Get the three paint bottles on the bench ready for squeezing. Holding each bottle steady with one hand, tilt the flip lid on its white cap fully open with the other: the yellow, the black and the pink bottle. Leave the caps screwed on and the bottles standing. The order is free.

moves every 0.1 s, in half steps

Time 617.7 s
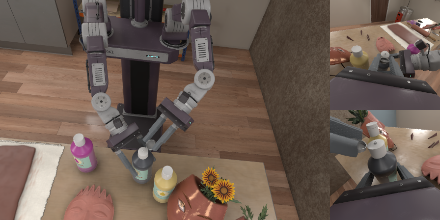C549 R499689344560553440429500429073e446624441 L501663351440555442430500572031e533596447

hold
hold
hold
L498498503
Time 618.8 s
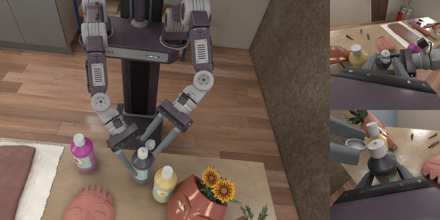C549 R499689344560553440429500429073e446624441 L501664351441556442430500572054e533596447

hold
hold
R498498503500500500526 L503484506
L510468515
L516452521
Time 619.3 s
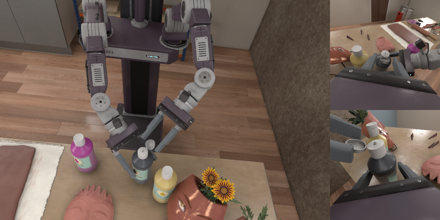C549 R499689344560553440429500429099e446624441 L502661352441556442430501572054e533594448

R496498507 L518448520500496500500
R485488517 L523456500504486498500
R474476529 L526468476506474497500
R467466541 L527482465507466495500
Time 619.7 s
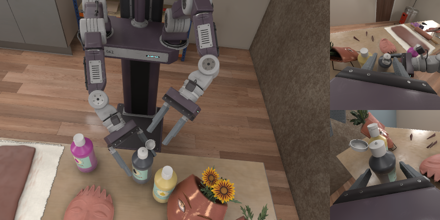C549 R496687346560553440429500429099e444619442 L507653351447558438424500565054e533589452

R469462554 L530494464507464495500
R487460566498502496500 L530508464507464495500
R510462578496504495500 L532518465507462495500
R539468585494504494500 L532524465508462493500
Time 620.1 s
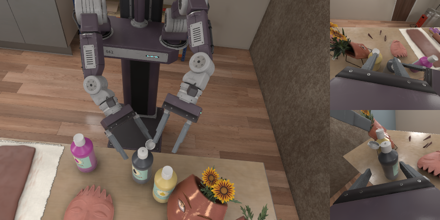C549 R493679359560550437428500431099e443602448 L513654343466564431410499543054e530590451

R562476585494504494500 L530522469507466495500
R579488567494506494500 L519514479504478498500
R588500544494506494500 L508506493501490498500
R580516502 L502500501
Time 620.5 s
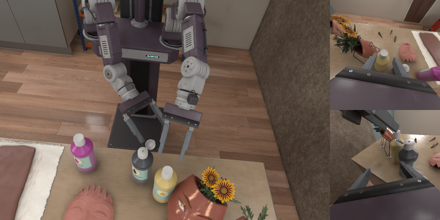C549 R508677372559545432425500434099e453597455 L517657338479567429404500528054e528593448

R559528470
R530522471
R509506489498500499500
L495498504
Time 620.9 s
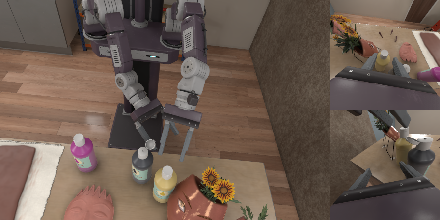C549 R517681367559544432424500434099e458604453 L518657338480567429404500527054e528593448

hold
R498498503
hold
hold
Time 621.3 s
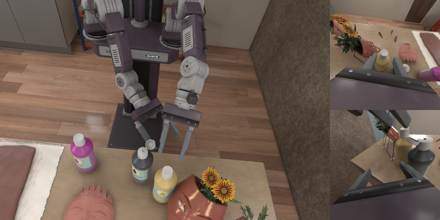C549 R517681367559544432425499434099e458604452 L517657338480567429404500527054e528593449

R497498501 L500500500
R497498501
hold
hold
hold
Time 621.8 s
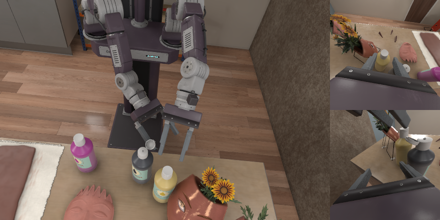C549 R517681367559544432424499434099e458604452 L518658338480567429404500527054e528593448

L495514485
L491528467
L489536459
L490534462
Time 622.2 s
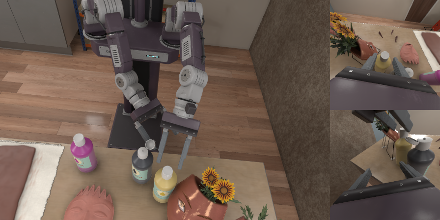C549 R517681367559544432424499434099e458604452 L516663332480567429404500528054e527601443

L491526472
L493518480
hold
L497500498
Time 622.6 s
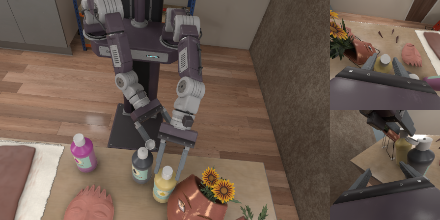C549 R517681367559544432424499434099e458604452 L515667327480567429404500528054e527609439

hold
L498498503498500499460
L498498503498500499460
L498498503500500500460
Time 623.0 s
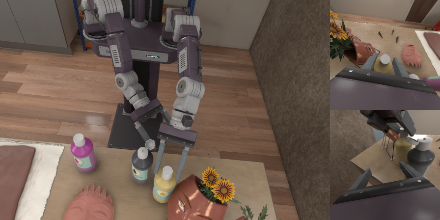C549 R517681367559544432424499434099e458604452 L515667327480567428404501528043e527609439

L498498503500500500460
L498498503500500500490
L498498503500500500490
L498498503500500500490
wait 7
L499498506
hold
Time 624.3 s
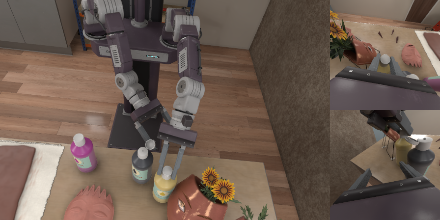C549 R517681367559544432424499434099e458604452 L515667327480567428404500527033e527608439

hold
L498498503
hold
L499494506500502500500
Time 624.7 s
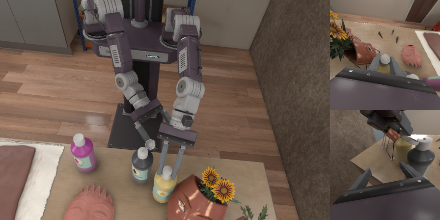C549 R517681367559544432424499434099e458604452 L515667327480567428404500527033e527609439

L498486511
L501482526500508500500
L504482549500516500500
L509486568500522500500
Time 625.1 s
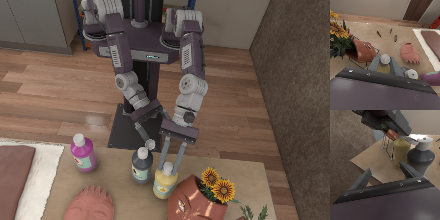C549 R517681366559544432425499434099e458604452 L516666332475567430406500533033e528603442

L511486576500524500500
L515488574500524500500
L520494569500524500500
L522498561500524500500
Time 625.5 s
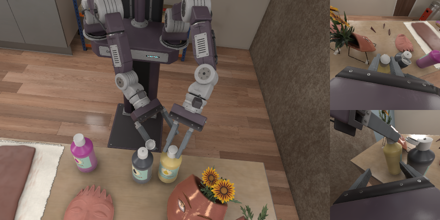C549 R517681367559544432425499434099e458604452 L519665346464567435412500548033e534593449

L522496554500522500500
L517498542500516500500
L509506528500510500500
L502510513500504500521
